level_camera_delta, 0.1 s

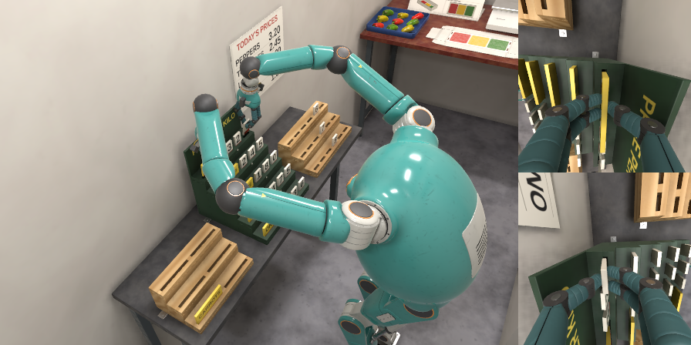R -113 933 1261, -15 98 10, 83 18 -53, 3, tips 0 -10 145, 12 10 147, -12 10 146. L -232 931 1074, -11 98 16, -83 -18 53, 3, tips 0 10 145, 12 -10 146, -12 -10 147. Base. Camera 1191, -5 68 73, 100 7 0

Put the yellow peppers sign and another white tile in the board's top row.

R500504500500501500497t500510496i500489495m500490496 L499509498501501500497t500488494i500508497m500510495
